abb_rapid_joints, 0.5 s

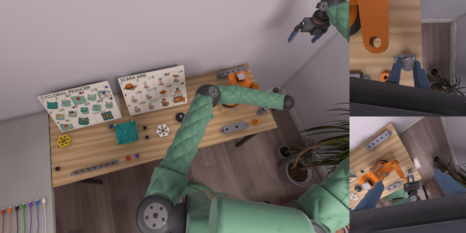R joints 118 41 -119 72 112 -87 22, 943 -406 517, 0 0 -100, 5 -100 0, 110. L joints 85 -15 -111 68 -110 70 -84, 753 -394 122, 34 2 -94, 7 -100 1, 24. Torso joints 791. Base. Camera 170 178 1329, 35 3 -94, 8 -100 0
T_ROB_R: MoveAbsJ [117.7,41.2,-118.8,71.5,111.8,-87.2,21.6], vmax, fine, tool0;
T_ROB_R: g_MoveTo 110.0;
T_ROB_L: MoveAbsJ [84.6,-15.0,-111.2,68.1,-109.5,69.7,-84.2], vmax, fine, tool0;
T_ROB_L: g_MoveTo 24.5;
Set_torso [790.9];
Set_base [0.0,0.0,0.0];

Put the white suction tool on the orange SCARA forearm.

T_ROB_L: MoveAbsJ [92.3,-10.2,-106.2,75.6,-105.0,72.9,-89.7], vmax, fine, tool0;
T_ROB_L: g_MoveTo 0.0;
